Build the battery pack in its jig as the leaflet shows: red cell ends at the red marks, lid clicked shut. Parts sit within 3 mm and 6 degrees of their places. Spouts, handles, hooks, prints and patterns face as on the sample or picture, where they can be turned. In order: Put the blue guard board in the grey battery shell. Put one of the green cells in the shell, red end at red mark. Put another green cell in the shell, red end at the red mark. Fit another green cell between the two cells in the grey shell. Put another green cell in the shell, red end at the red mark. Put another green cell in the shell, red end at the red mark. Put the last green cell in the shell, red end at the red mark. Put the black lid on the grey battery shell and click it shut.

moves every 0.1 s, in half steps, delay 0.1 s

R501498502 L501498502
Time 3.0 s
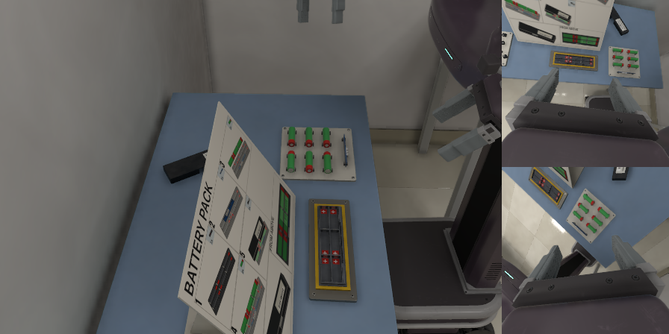C544 R538645522499590457431531565094e584541548 L582646419432573510515500599094e624538433

R501502502 L501502502
R503512501e500512500 L503510501e500512500
R503524501e502524499 L503522501e501524502
R503534501e502536499 L501534502e501536502
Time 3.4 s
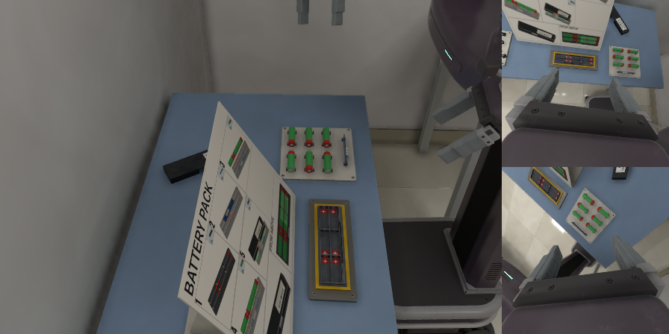C544 R538648522499590457431531566094e584543548 L582649419432573510515500599094e624540433

R500542500e498542501 L501544502e500544496
R500552500e494548500 L500552500e499550487
R501550502e496548500 L502550499e499550492
R503544501e500546500 L502544499e500546500
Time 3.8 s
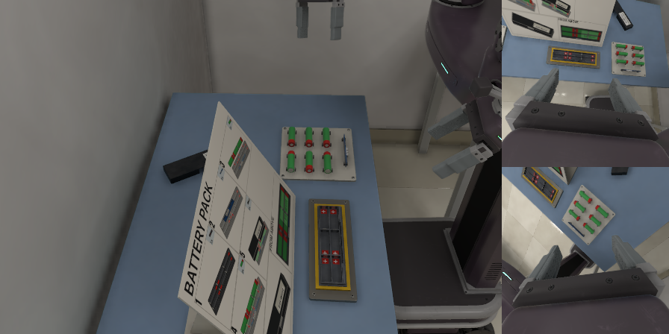C544 R538660522499590457431531566094e583553548 L582661419432573510515500599094e624551431

R503542501e500544500 L503542501e501544502
R503544501e498544501 L501544502e500544500
R501544502e498544501 L501544502e500544500
R500538500e503540501 L501538502e502540504
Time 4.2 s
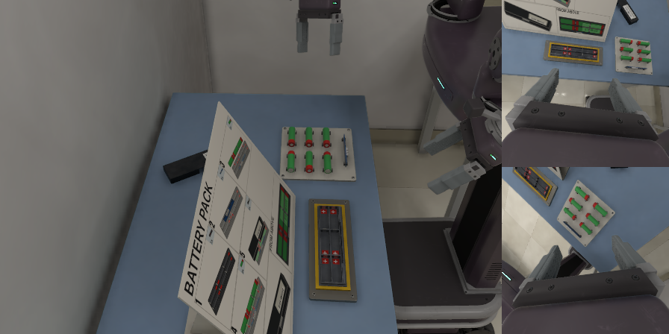C544 R539668522499590457431531565094e583562548 L582669419432573510515500599094e624560431

R500538500e503542501 L503538501e501540502
R501540502e500542500 L502542499e500542500
R503542501e500542500 L503542501e499544498
R503540501e502542499 L501538502e501540502
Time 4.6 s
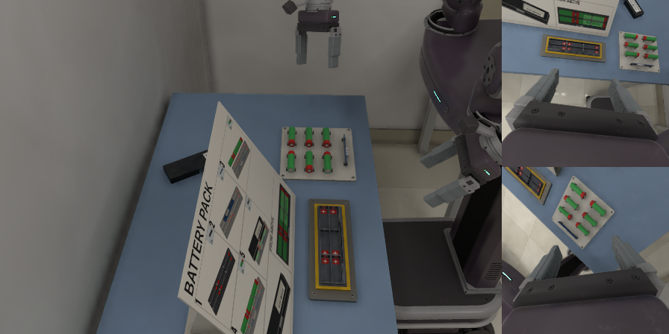C544 R539678522499590457431531566094e583572548 L582679419432573510515500599094e624569431

R501540502e502542499 L501540502e501542502
R501542502e500544500 L501542502e501544502
R500540500e500542500 L500540500e501542502
R500534500e504538500 L502536499e500538504
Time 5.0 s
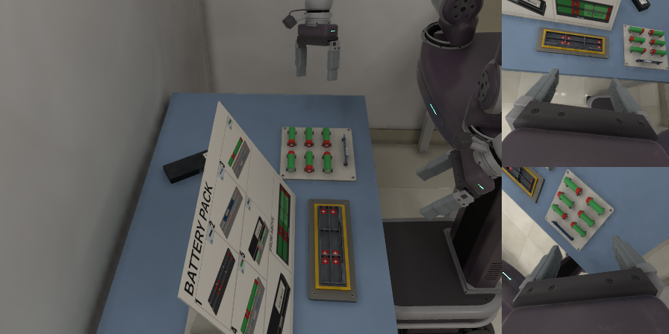C544 R538686522499590457431531566094e583581548 L582687419432573510515500599094e624578432

R503528501e509536501 L503528501e501532513
R503516501e506522500 L501514502e501518513
hold
hold
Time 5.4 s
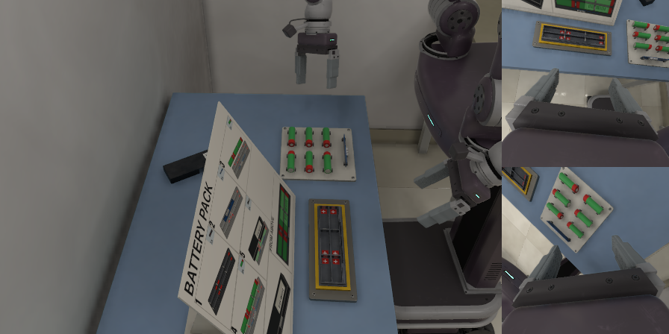C544 R538690522499590457431531566094e584586548 L582691419433573510515500599094e624583434

hold
hold
R507504491495494504460 L502500499499504498484
R515508474490484506460 L504500498496512495500
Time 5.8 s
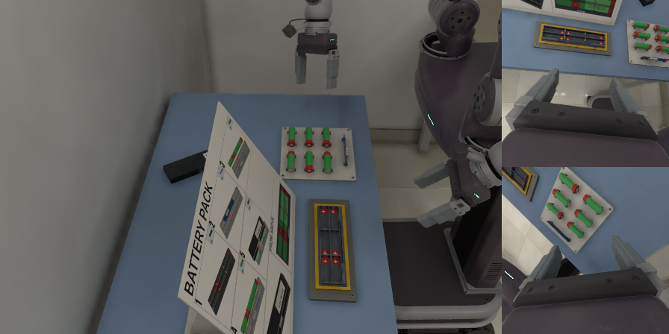C544 R539691521499590456430531564083e584586548 L582691419433573511516500599089e624583433

R526516453482472514460 L504502494488526487500
R535524434477462523472 L504504490483540479500
R542532422474456532500 L506508482474554469500
R546534416475454539500 L507508475464564461500
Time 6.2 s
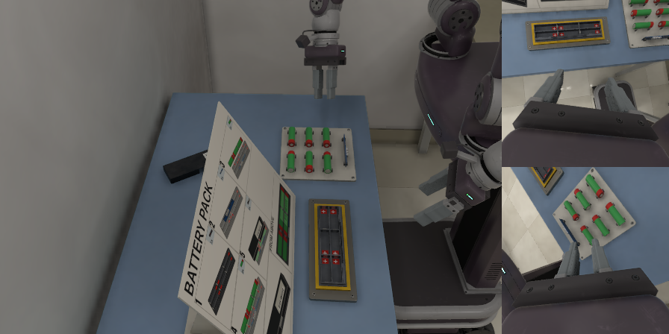C544 R546696508499582442412527539026e581589545 L583692417449584518544507590078e620581434

R544538419479452543500 L509506468457566459500
R541540427484456545500 L506504461450564462500e478490524
R532536446490472532500 L499504451444560473500e486494523
R523532467496486517500 L493502442438560487500e492496518
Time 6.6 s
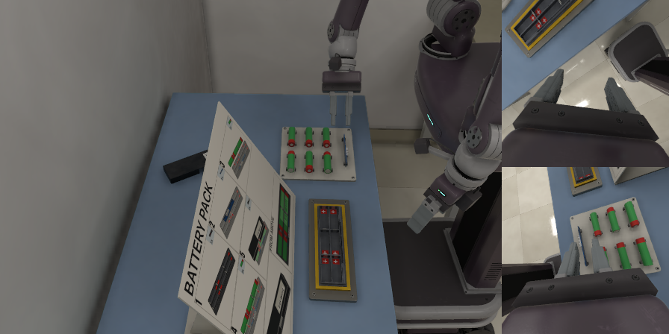C544 R554704493496574433400503509026e579596538 L583694408480598501582516555078e615578439

R511524485 L489498437440558497500
R505516496498498501500 L486498439444554499500
R502510499 L486498434441556498500
R501504502 L486498428436560492500
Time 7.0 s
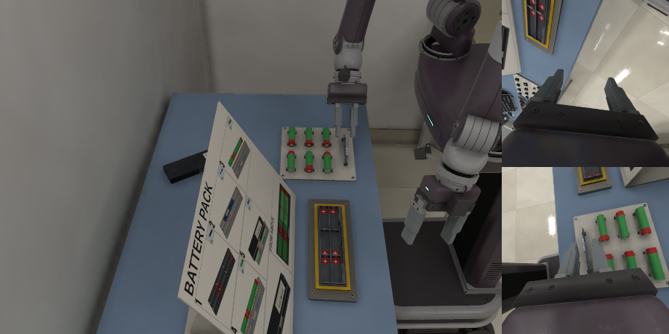C544 R555708491496573432400500506026e577600536 L580693394476591467596528506078e614580440

L488496434439554484500
L494498444446544475500
L501498461461530473500
L506498478476516479500
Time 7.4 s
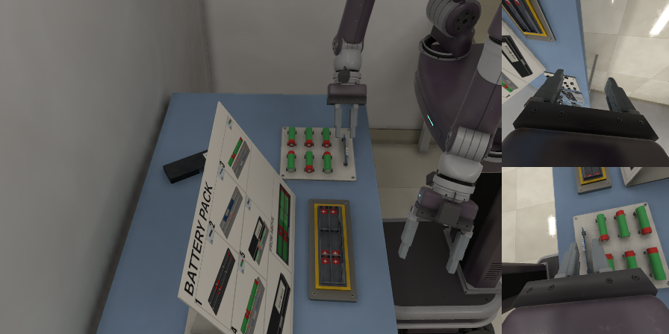C544 R555708491496573432400500506026e577600536 L577693382474578443593505465078e608583434

L507498491488508487500
Le502510510
L504500500497500499500
hold
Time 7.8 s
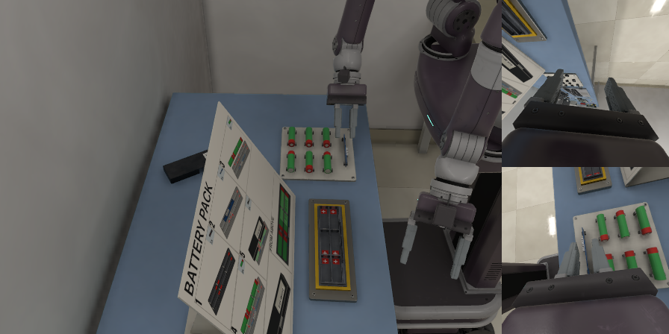C544 R555708491496573432400500506026e577600536 L577693381476577441593500462078e607583434

hold
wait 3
R503498503 L503496503
hold
hold
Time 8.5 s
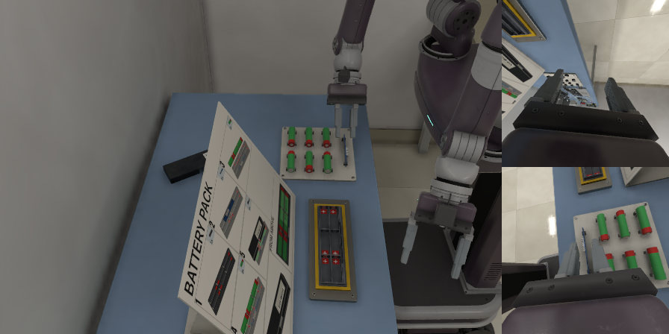C544 R556708491496573432400500506026e577600536 L577693381476577440593500462078e608583434

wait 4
R505512502
R507526501501502502500
R507530501
R505528502
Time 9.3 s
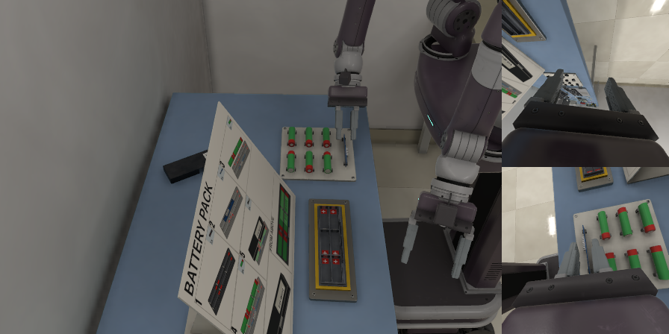C544 R557712491495573432400500507026e575603535 L577693381476577440593500463078e608583434

R503518501
R503508501500500500474
R503504501
R501502502
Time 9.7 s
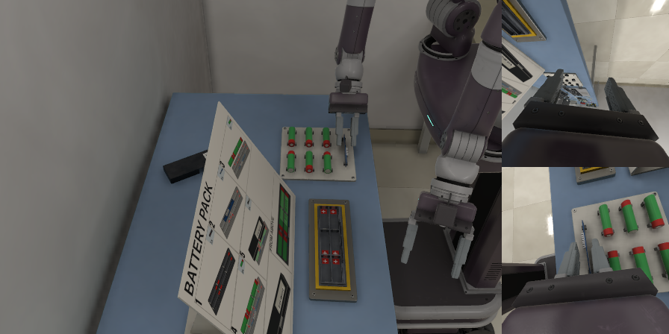C544 R556716491495573432400500507001e574606535 L577693381476577440593500463078e608583434

hold
hold
L502498504
R505498502
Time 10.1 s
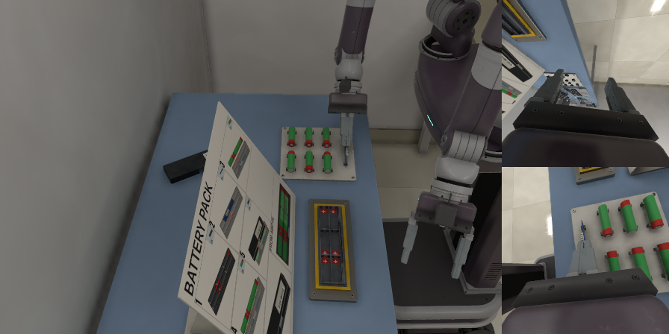C544 R556716491495573432400499507000e574606535 L577693381476577440593500463078e607583434

R505484502
R504468498
R502448478499498498500
R495440452499496498500
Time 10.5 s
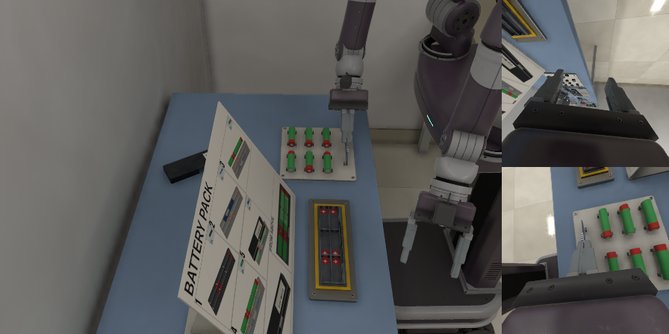C544 R557710489496573432400500507000e578601534 L577693381476577440593500463078e607583434

R493454425502490495500
R490472407504486494500
R487486399504488494500
R486494398505490496500
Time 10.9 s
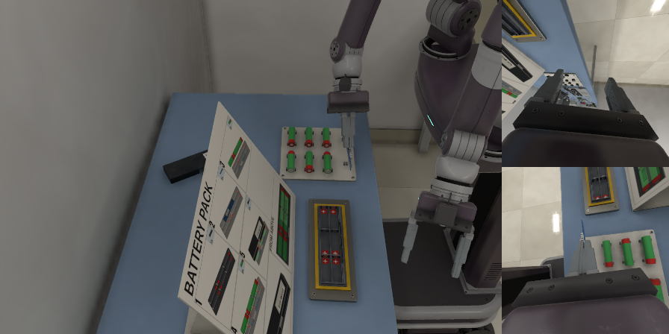C544 R554703470504575434400504499000e580598524 L577693381476577440593500463078e607583434

R486496398506492498500
R486494398504496500500
R484494398503500503500
R484496398502504504500
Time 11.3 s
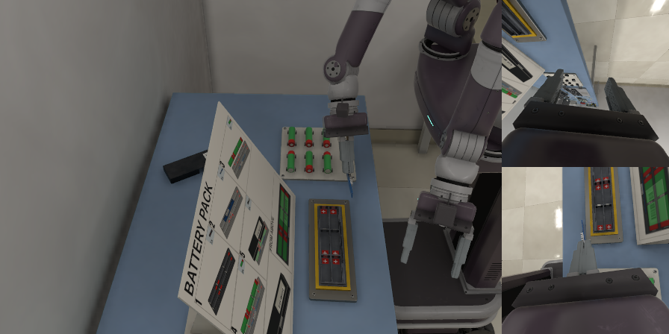C544 R551702446506579438400504495000e580603512 L577693381476577440593500463078e607583434

R482496399502506506500
R481496395500508506500
R480502400498514505500
R483510412497516503500
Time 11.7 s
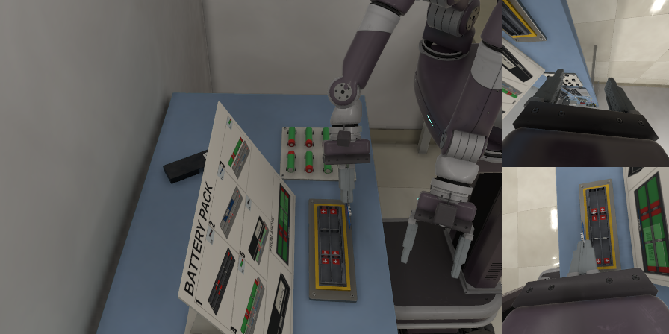C544 R547703426500579439400501502000e581610500 L577693381476577440593500463078e607583434

R487520436497510503500
R492528460497506503500
R495526483
R498520496
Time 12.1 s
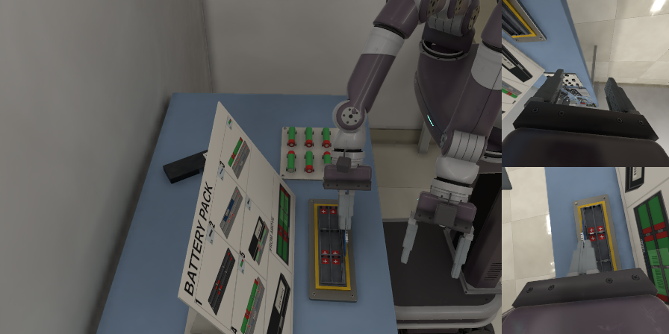C544 R545709416496579439400500507000e581618494 L577693381476577440593500463078e607583434

R500510504500500500500
R502502504
hold
hold
R501498502
